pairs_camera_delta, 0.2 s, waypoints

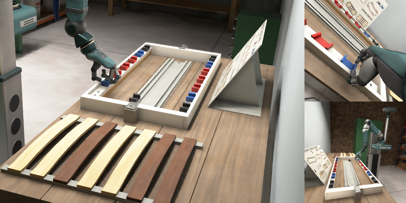R -177 -66 1623, -8 90 43, 96 18 -19, 17, tips 17 25 106, 17 69 108, 7 44 63. Base. Camera 649, 7 -91 -40

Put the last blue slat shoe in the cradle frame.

position x=-1 y=-4 z=-1 rotation rx=-0.1 ry=+0.0 rz=+0.0 grip=+8 thumb thumb_x=-1 thumb_y=-8 thumb_z=+1 index index_x=+0 index_y=+3 index_z=+0 middle middle_x=+0 middle_y=-1 middle_z=+10 | base forward=+0 left=+0 turn_left=+0.0
